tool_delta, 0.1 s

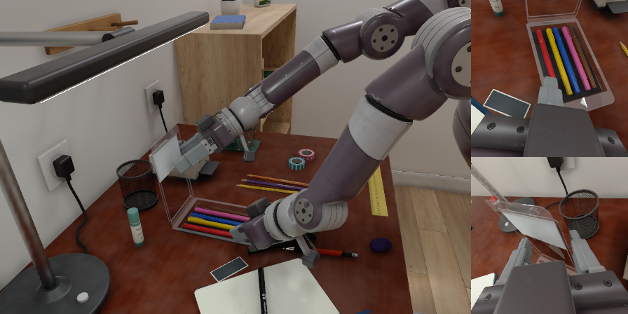R -136 383 673, -82 45 -36, -27 24 93, 63. L -10 483 547, -57 65 51, 67 1 74, 0. Camera 514, -2 49 87, 100 3 0

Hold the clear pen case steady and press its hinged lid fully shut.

R502484468499493483497 L497501501500499500500
